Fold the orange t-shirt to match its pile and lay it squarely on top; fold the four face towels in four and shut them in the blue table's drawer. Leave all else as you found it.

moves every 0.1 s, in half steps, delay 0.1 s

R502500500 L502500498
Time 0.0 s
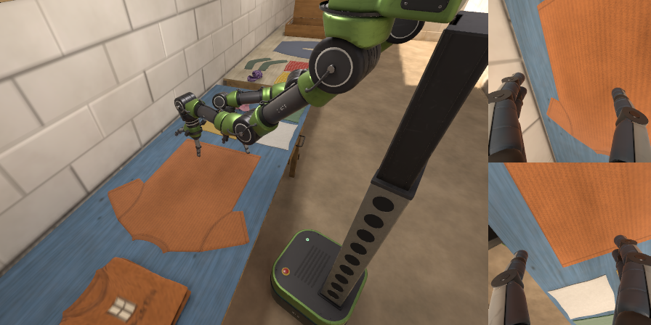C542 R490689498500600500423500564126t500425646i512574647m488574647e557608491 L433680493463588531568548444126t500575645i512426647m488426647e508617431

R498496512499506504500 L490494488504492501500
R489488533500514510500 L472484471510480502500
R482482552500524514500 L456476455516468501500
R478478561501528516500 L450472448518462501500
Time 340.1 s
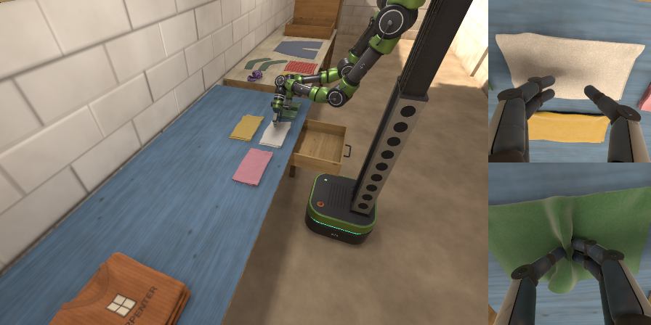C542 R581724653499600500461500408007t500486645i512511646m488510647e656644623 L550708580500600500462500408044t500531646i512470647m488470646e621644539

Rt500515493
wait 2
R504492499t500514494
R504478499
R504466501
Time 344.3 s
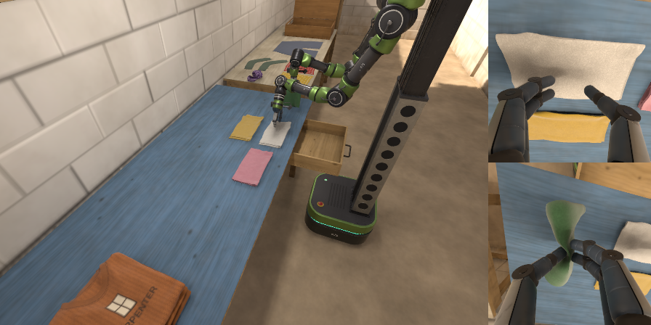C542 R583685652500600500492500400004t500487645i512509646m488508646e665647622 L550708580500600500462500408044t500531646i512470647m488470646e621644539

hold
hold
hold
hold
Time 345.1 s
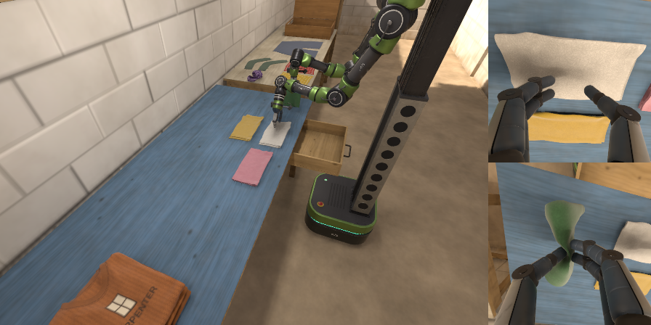C542 R583685652500600500491500400004t500487645i512509646m488508646e665647622 L550711580500600500461500408044t500531646i512470647m488470646e621644539

L507554495
L507554495
L507552495
L505542497
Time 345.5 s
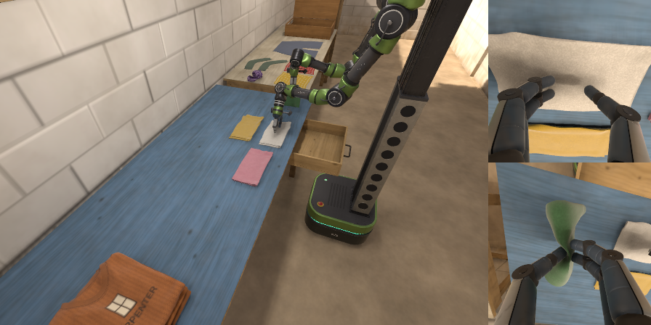C542 R583685652500600500491500400004t500487645i512509646m488508646e665647622 L551720579500600500461500408044t500531646i512470647m488470646e620644539

L502530498
L502522500
L502518498
L502514498
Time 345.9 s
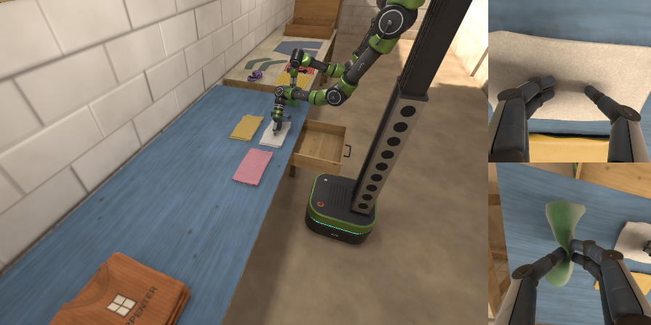C542 R583685652500600500491500400004t500487645i512509646m488508646e665647622 L551724579500600500462500408044t500531646i512470647m488470646e620643540

hold
L502508498
R500502500
hold
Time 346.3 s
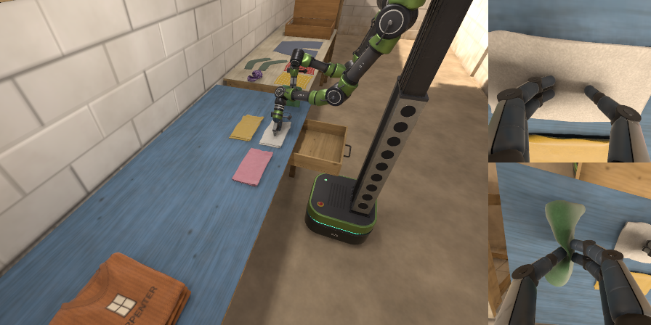C542 R583685652500600500491500400004t500487645i512509646m488508646e665647622 L551724579500600500462500408044t500531646i512470646m488470646e619643540

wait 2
Lt500499500m500500501
Lt500495500i500504501m500504501
hold
Lt500495500i500505500m500505500
Lt500495500i500506500m500506500
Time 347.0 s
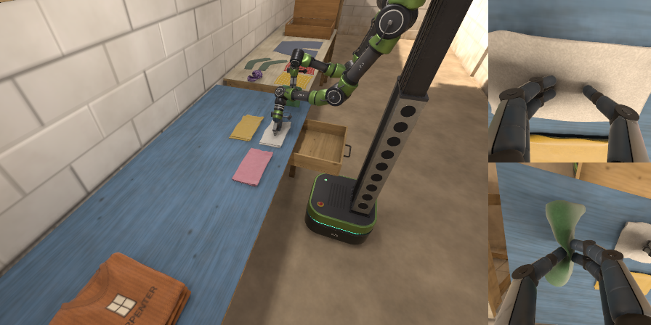C542 R583685652499600500491500400004t500487645i512509646m488508646e665647622 L551724579500600500461500408038t500528646i512473647m488472647e619643540

Lt500495500i500506500m500506500
Lt500495500i500505500m500506500
Lt500495500i500505500m500506500
Lt500495500i500505500m500506500
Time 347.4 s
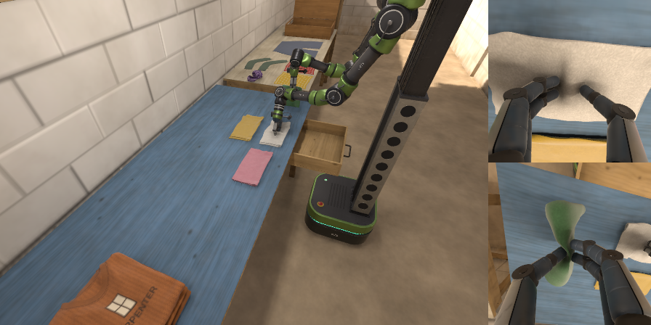C542 R583685652500600500491500400004t500487645i512509646m488508646e665647622 L551724579500600500462500408028t500523646i512478647m488478647e619643540

Lt500495500i500505500m500506500
Lt500494500i500505500m500506500
Lt500494500i500505500m500506500
Lt500494500i500505500m500506500
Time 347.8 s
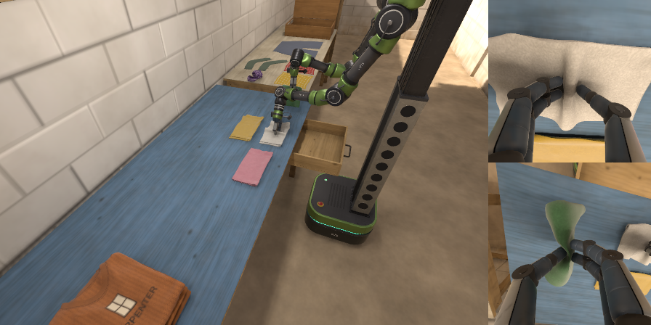C542 R583685652500600500491500400004t500487645i512509646m488508646e665647622 L551724579500600500462500408017t500517646i512483647m488483647e619643540

Lt500494500i500505500m500506500
Lt500494499i500505500m500506499
Lt500499499i500505500m500507499
Li500506500m500502499
hold
Li500507499
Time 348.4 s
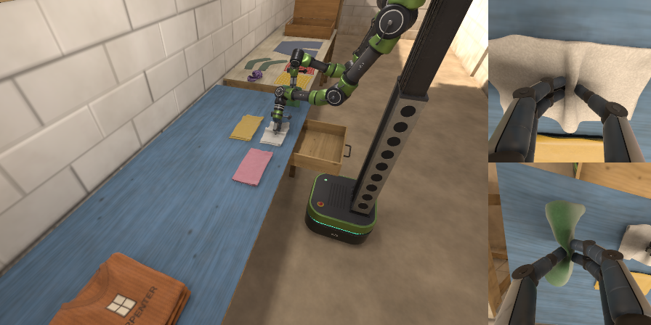C542 R583685652500600500491500400004t500487645i512509646m488508646e665647622 L551724579500600500462500408012t500516646i512488647m488486647e619643540

Lt500495498i500504498m500505498
Lt500489496i500508496m500509497
Lt500484493i500511495m500513495
Lm500513495
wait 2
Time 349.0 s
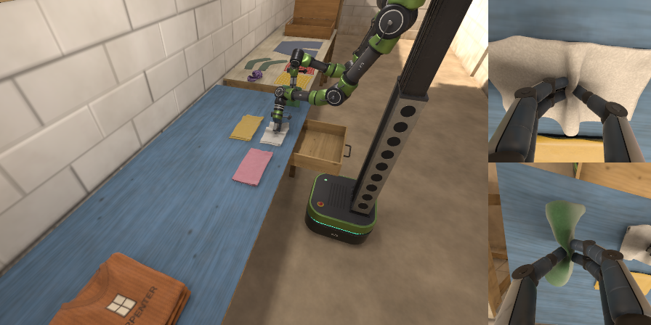C542 R583685652500600500491500400004t500487645i512509646m488508646e665647622 L551724579500600500462500408005t500512644i512490646m488489646e619643540

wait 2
L502488498
L502470498500502500500
L502454498500504500500
L502448498500504500500
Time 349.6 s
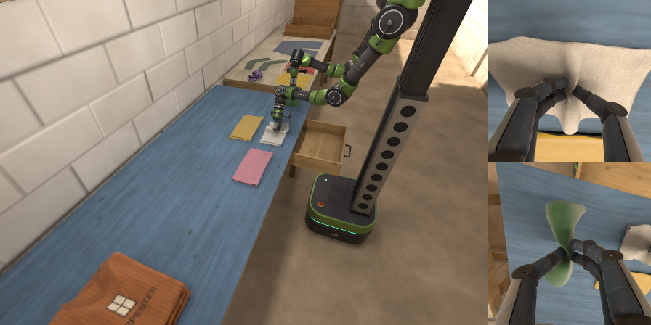C542 R583685652500600500491500400004t500487645i512509646m488508646e665647622 L551720579500600500461500408004t500511644i512490646m488490646e621644539

L502446498500504500500
L502446498500504500500
L502446498500504500500
L502448498500504500500
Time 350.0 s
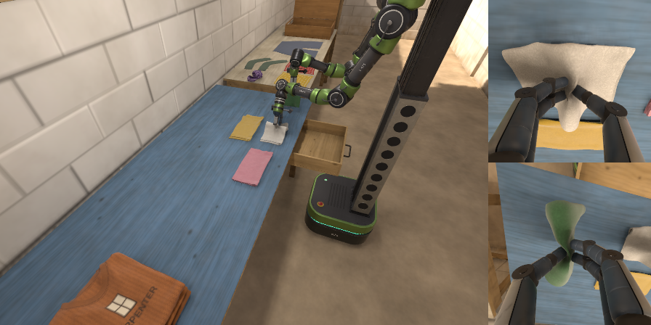C542 R583685652500600500491500400004t500487645i512509646m488508646e665647622 L551711579500600500458500409004t500511644i512490646m488490646e623645537

L502448500498504500500
L502448500498504500500
L500446500500504500500
L502446498500506500500
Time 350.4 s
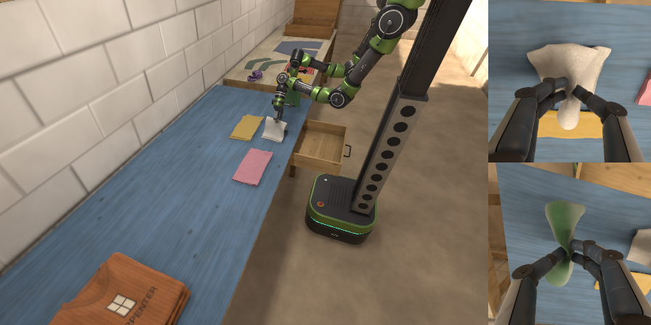C542 R583685652500600500491500400004t500487645i512509646m488508646e665647622 L551701579500600500456500410004t500511643i512490646m488490646e623645537

L505450497500516500500
L509454495500528500500
L511458496500536500500
L513458494500540500500
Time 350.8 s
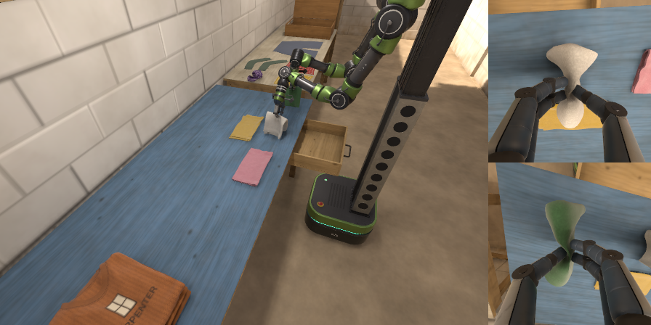C542 R583685652500600500491500400004t500487645i512509646m488508646e665647622 L552693578500600500444500417004t500511643i512490646m488490646e626646535

L513458494500540500500
L511460494500538500500
L509474497500528500500
hold
